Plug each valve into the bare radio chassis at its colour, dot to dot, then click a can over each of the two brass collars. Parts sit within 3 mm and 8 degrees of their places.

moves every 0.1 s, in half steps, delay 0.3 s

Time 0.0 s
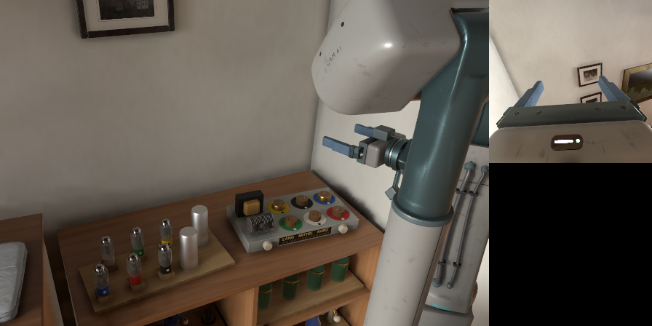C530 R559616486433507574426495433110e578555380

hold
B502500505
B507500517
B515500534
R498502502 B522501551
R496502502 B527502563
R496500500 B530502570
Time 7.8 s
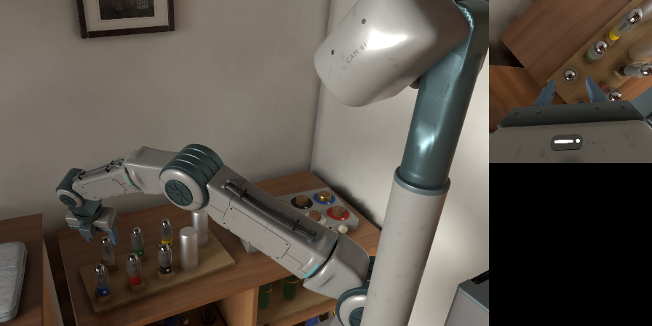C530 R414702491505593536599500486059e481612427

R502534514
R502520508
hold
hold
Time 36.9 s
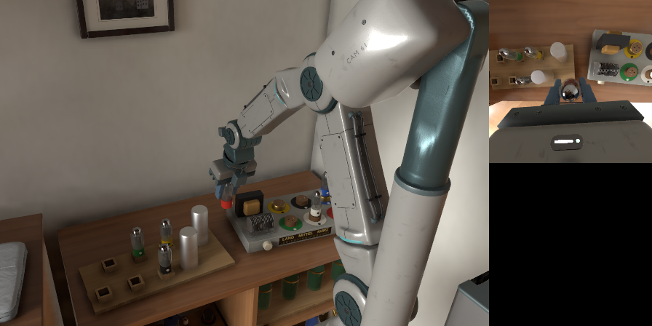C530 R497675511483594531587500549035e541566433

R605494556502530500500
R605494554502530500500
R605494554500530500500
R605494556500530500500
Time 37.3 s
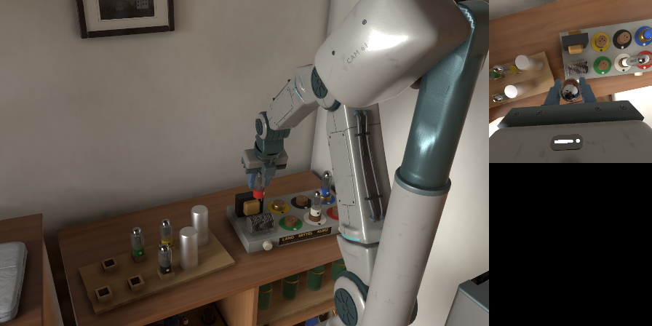C530 R519674523490594534596500527035e545566436

R607494556500532500500
R605494554500532498500
R603496553500530498500
R603498553502530500500
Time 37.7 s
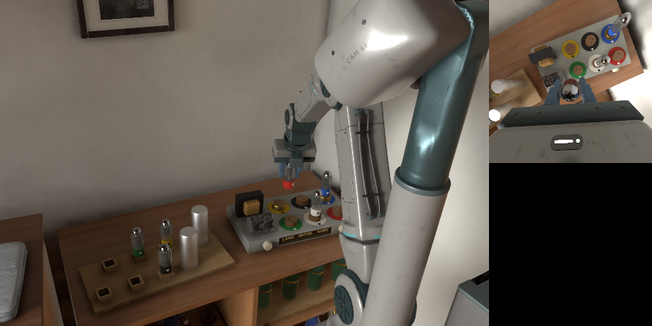C530 R541673535498594535600500506035e550568442

R603508553502530500500
R601524549500532500500
R587550543500530500500
R572572535500528500500
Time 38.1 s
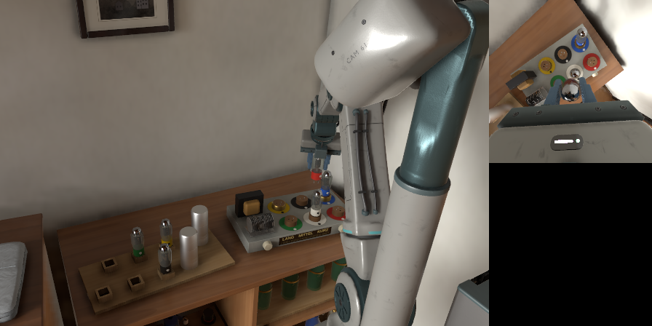C530 R563672546506594535599500483035e554573450

R548588525502524498500
R528592514502518498500
R512572504500510500500
R504544500500504500500
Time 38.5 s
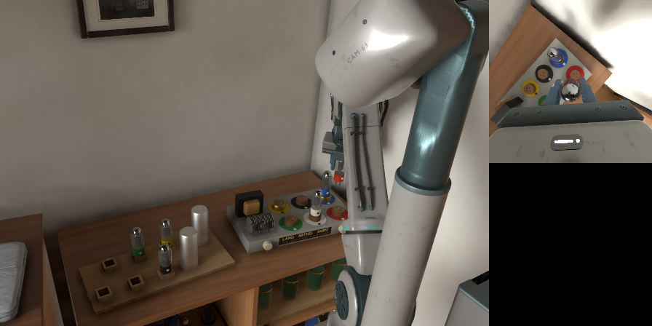C530 R582681555513594532592500462035e558583462

R500518498
R498506500
hold
hold
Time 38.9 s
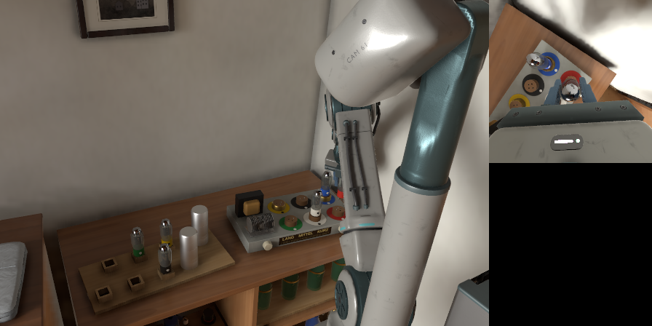C530 R586697557516594531589500454035e557592469

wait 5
R500498498
hold
hold
hold
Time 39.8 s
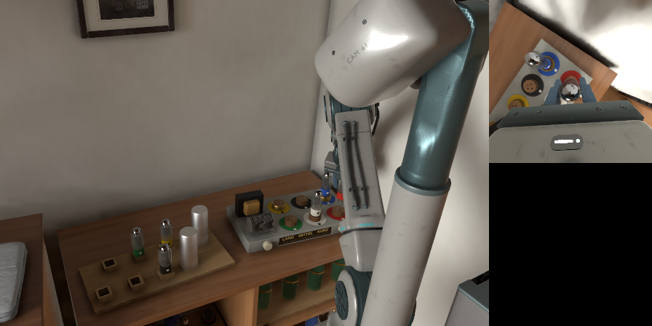C530 R586697557516593531589500454035e557592470

R498520498
R496538496
R496538498500498502500
R498522500
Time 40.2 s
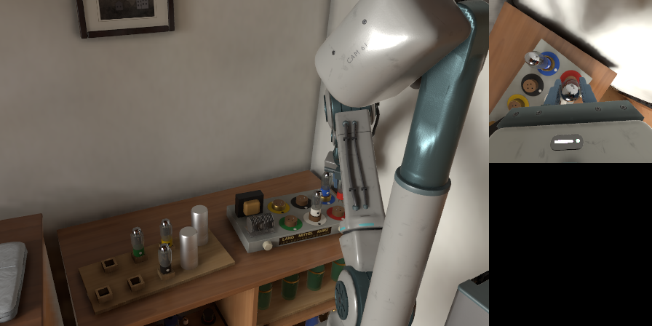C530 R586697557516593532589500454035e557592469

R502514500
R500514500
R498516500
R500518498
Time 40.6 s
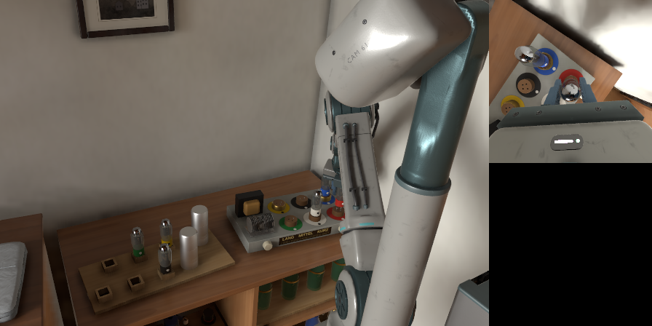C530 R586704557515594532589501455035e558595471

R500524498
R500530498
R500528498
R500532498
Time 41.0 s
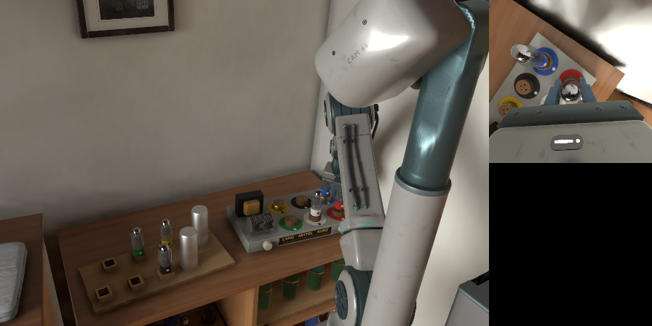C530 R585707557515593533589501455035e558596472

R500514498
R500504498
R500500498
R500498498
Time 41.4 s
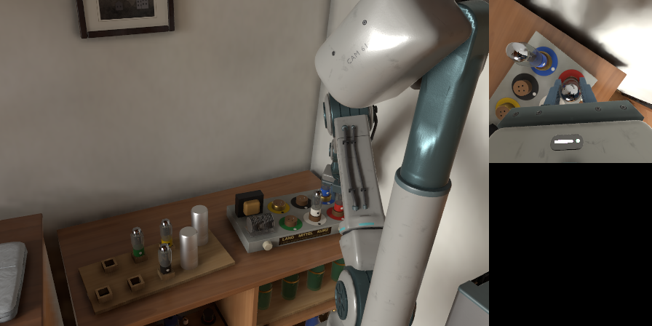C530 R585708557516593533589501455035e558597473

hold
R500496498
hold
hold
R500496496498500500519
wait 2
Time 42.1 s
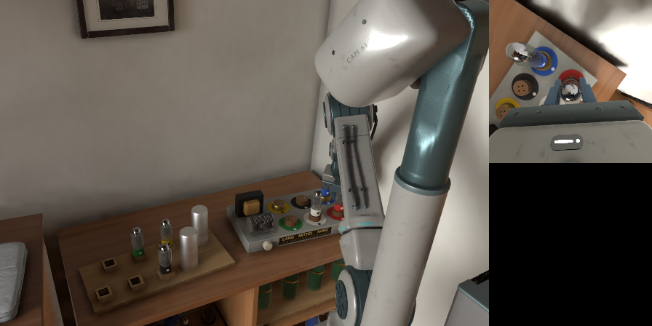C530 R585708557516593532589501455035e558597473

hold
R500494500
R498482498
R494460494
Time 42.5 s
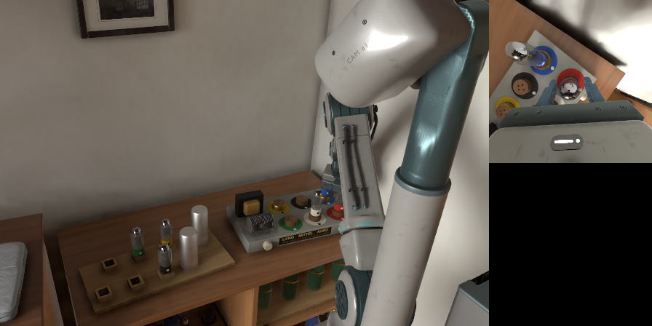C530 R585708556516594532589500455054e558597473

R490436488
R480418478
R464412467500498500500
R445420459498494500500
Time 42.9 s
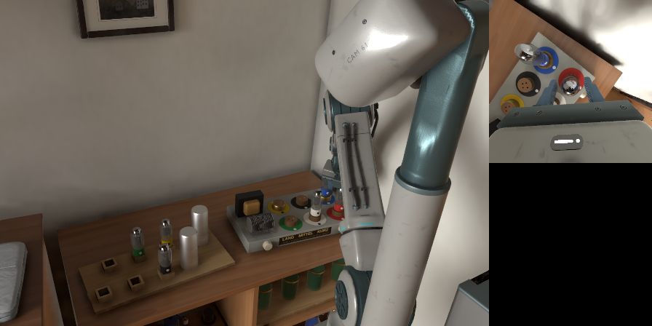C530 R585702556516594532589500455054e557594471

R429434451496492500500
R417452447496492502500
R409468445496492502500
R405480445496490502503
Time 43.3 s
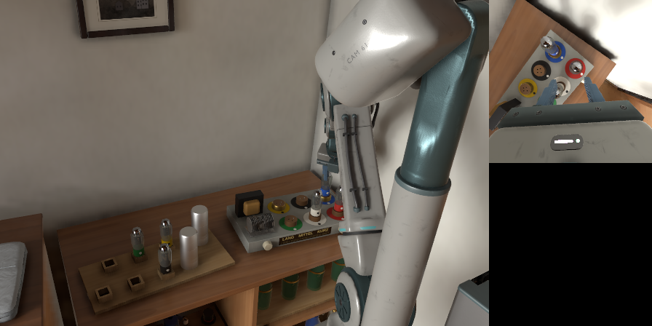C530 R576685548515594532590500457054e553582460

R403488445496490500500
R403496445496490500500
R401502445498492502500
R401508445498492502500
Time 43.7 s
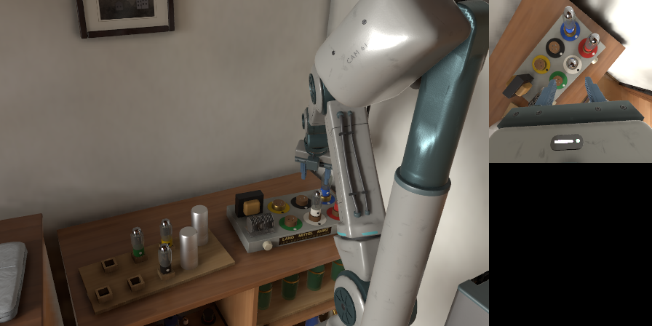C530 R556678537511595530593501463057e545573448

R401510445498490500500
R403514445498490500500
R403514447498490500500
R403516447500490500503
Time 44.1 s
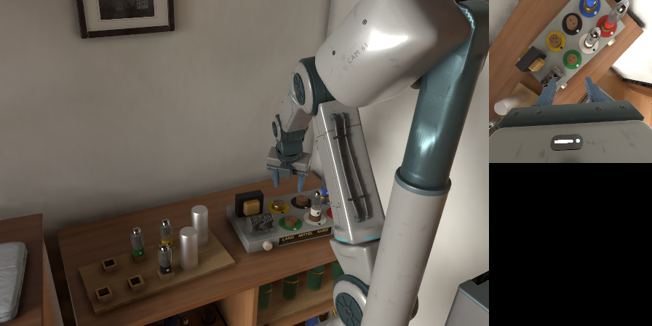C530 R536679525509595529595501469057e538570440

R401516447500490500500
R401516447500492500500
R403516449502490500500
R403518447502490500500e460508473
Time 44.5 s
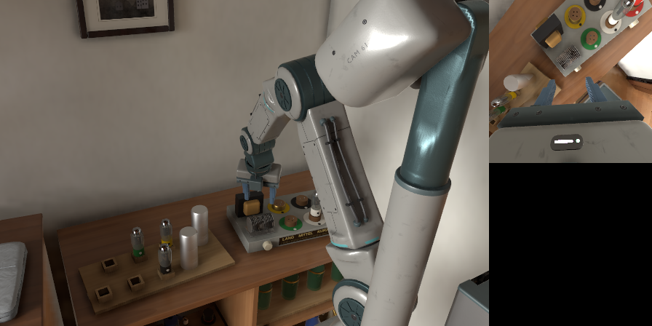C530 R515682513507595530597500476060e529569433

R403518447502490500500e458510473
R403518449504490500500e452514471
R401518449504490500500
R403520449504492500500
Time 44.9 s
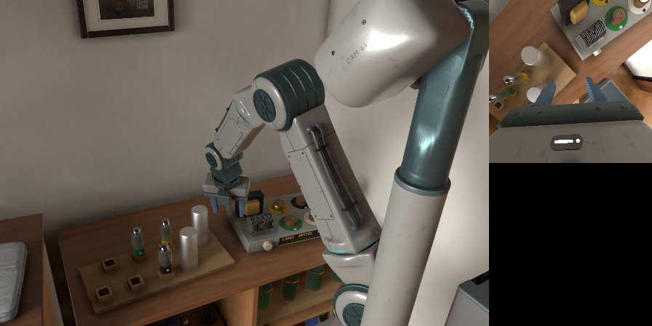C530 R494686502505595531599500483060e520570427

R403522451504492500500
R405524453504490500500
R411528457502492500500
R428528467
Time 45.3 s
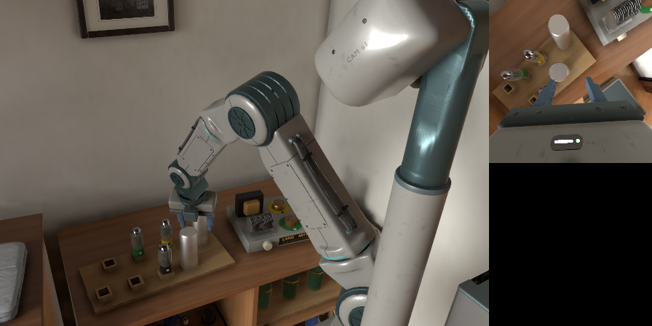C530 R473690491504594534599500489060e510574420

R454522481500498500500
R478514492
R492506498
hold
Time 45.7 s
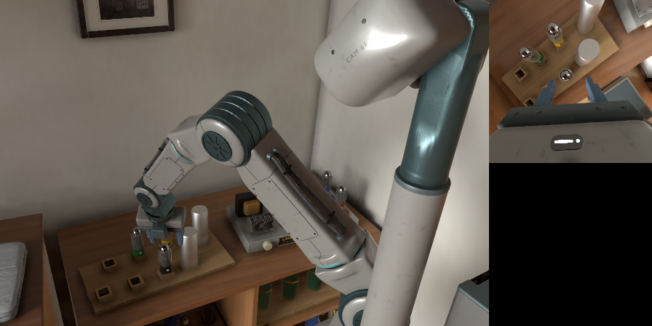C530 R456696483502593536600500494060e499581415

hold
hold
hold
R502524508
R502548518
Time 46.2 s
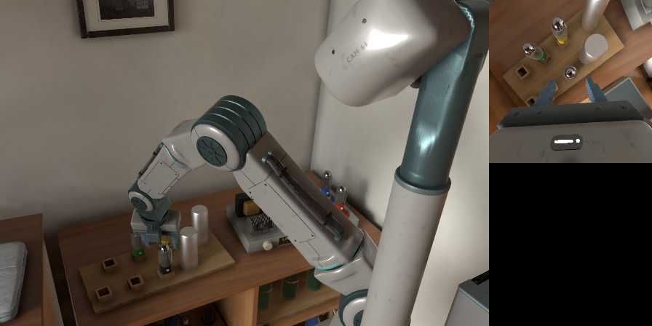C530 R454697483502593536600500494060e497583414

R502568526
R502570528500500500492
R502560524
R502546518
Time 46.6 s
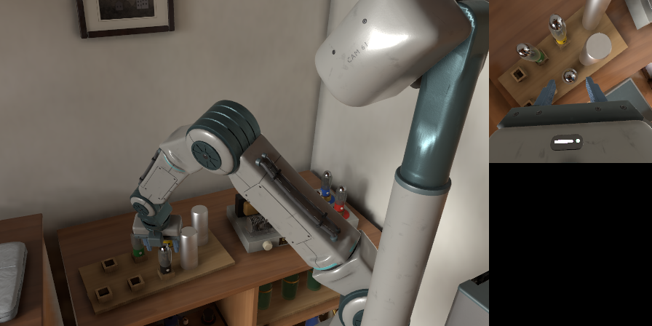C530 R454703485502593536600500494060e495585416

R500524510
hold
R500500498
R502500498500498500460
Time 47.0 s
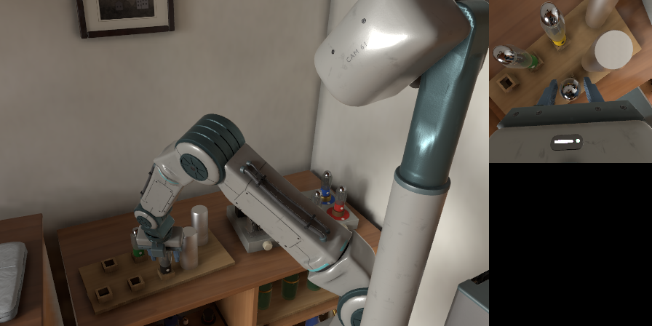C530 R455715490503593536600500494052e489594422

R500500500500500500460
R500500500500500500463
hold
R500498500
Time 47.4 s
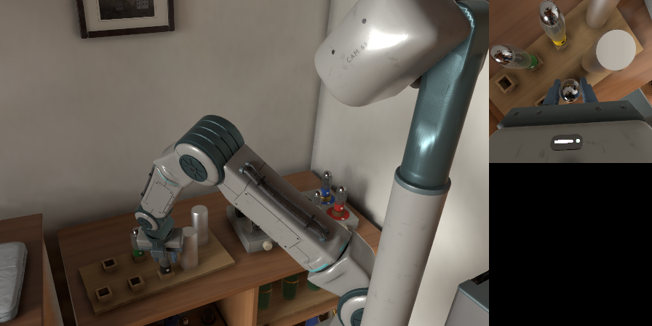C530 R455715490502593536600500495035e489595422

R500488500
R500472500
R502442500
R502416502
R504400504500502500500
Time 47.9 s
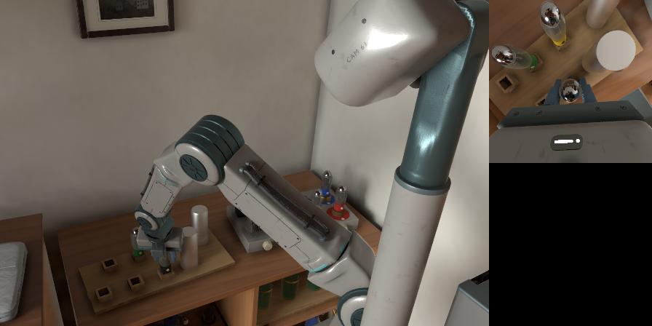C530 R455715490502593536600500495035e489594422

R506392506
R512390510500502500500
R518392514500504500500
R528396522
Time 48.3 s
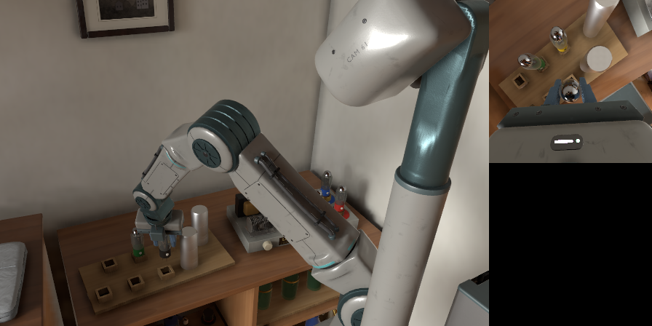C530 R455702490502593536600500495035e496585419

R538404531500504500500
R553424543
R567448553500504500500
R577480563
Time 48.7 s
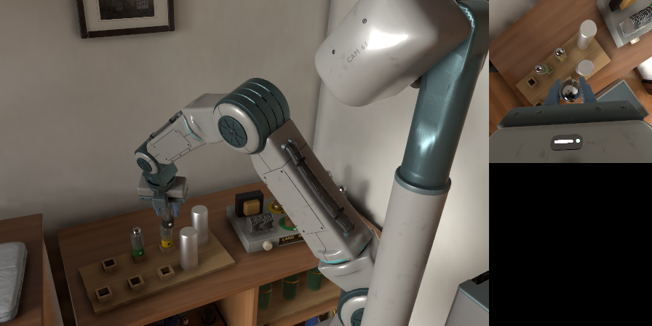C530 R459676493503593536600500492035e507575417

R583504567500502500500
R585520567500504498500
R585524567
R585526567500502500500
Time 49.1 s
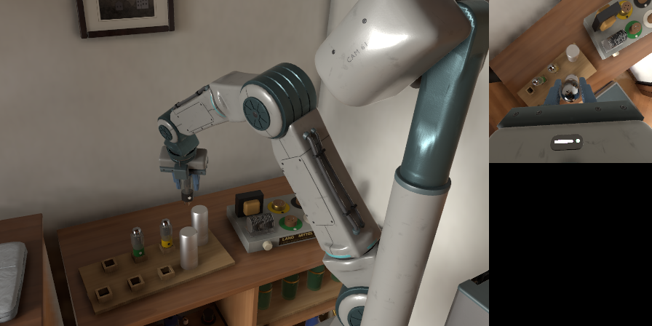C530 R472665503503593536599500490035e516570420

R585526567500504500500
R585526567
R583526567500502500500
R585526567500502502500
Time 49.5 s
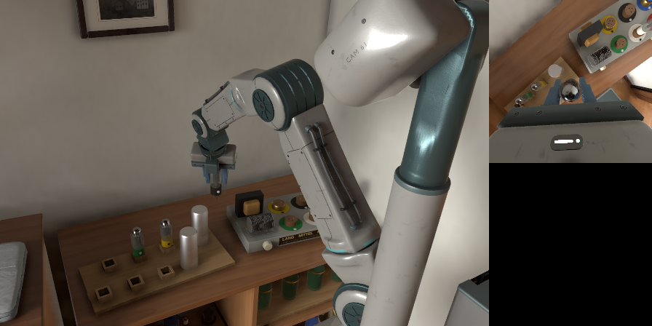C530 R490669518505593535599500488035e521571429

R585526567502504502500
R583526567502504500500
R583526565
R585526567500502500500
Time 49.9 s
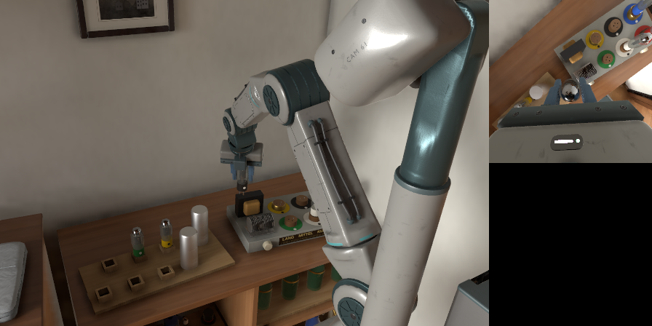C530 R508675532505594535599500486035e526574440

R585526567500504500500
R583526567500504500500
R583526567
R585528565502502500500
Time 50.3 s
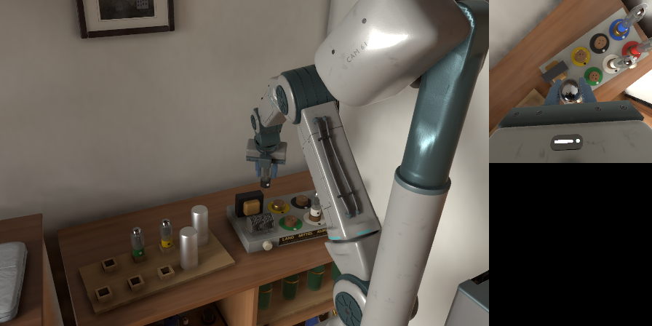C530 R526681546506593535599500484035e533580452

R583532563502504500500
R573540557
R559546549500502500500
R540542531
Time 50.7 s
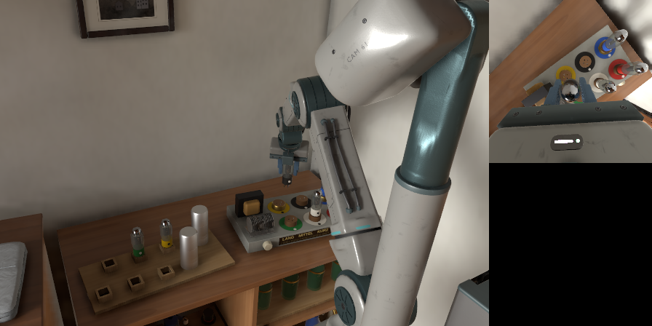C530 R543686561507593535598500481035e541588464

R518530514
R504514502
R500504500
hold
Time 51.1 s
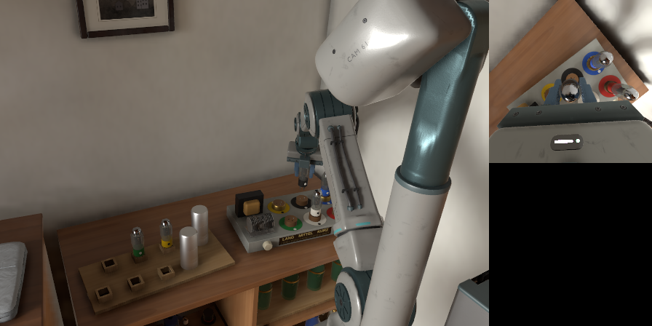C530 R556695571508594535598500480035e548598473

hold
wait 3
R500518500
R500534502
R500536502
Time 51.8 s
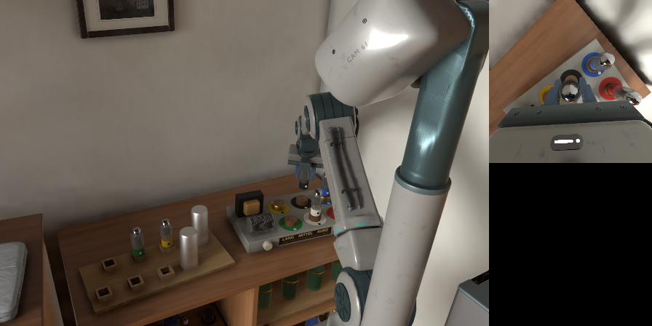C530 R557697571508593535598500480035e549600474

R500522502
R500514500
R500514500
R500516500
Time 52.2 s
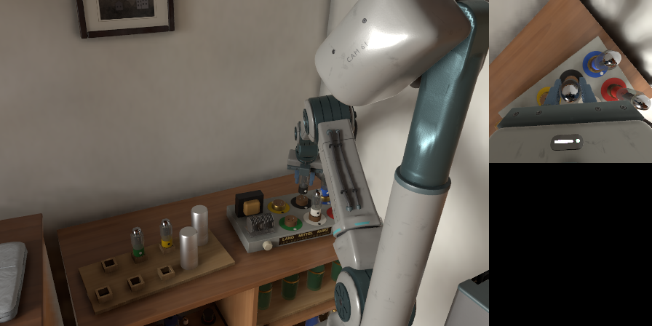C530 R557703571508593535598500480035e549602476

R500518500
R500522498
R498528500
R498528500
